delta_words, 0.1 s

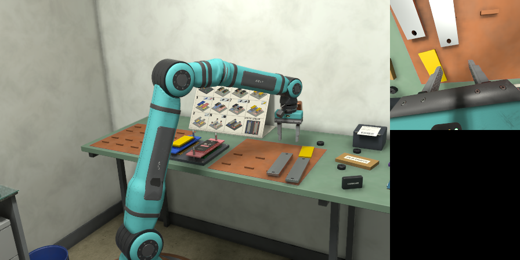R 361 614 1640, 0 100 1, -92 -1 39, 62. Base. Camera 683, -2 32 95, 100 7 0

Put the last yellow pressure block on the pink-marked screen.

R right 55 down 4 near 14 tipnear 1 ccw 1 B500500500
